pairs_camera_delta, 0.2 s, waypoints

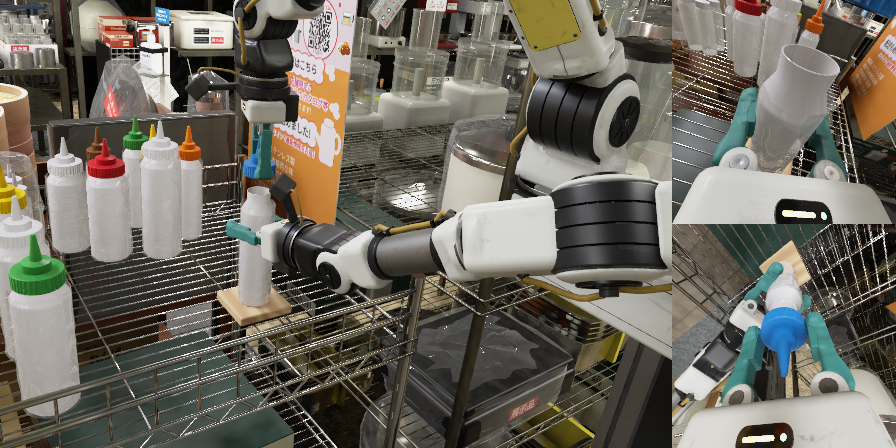R -103 -83 824, -8 91 40, -28 -41 87, 40. L -120 2 870, -70 -24 67, 71 -23 67, 46. Camera 500, 9 -91 -41

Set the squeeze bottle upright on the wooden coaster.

R: position x=-2 y=+17 z=+8 rotation rx=+0.5 ry=-4.8 rz=-1.6 grip=-16 | L: position x=+0 y=+0 z=+0 rotation rx=+0.0 ry=+0.0 rz=+0.1 grip=-16
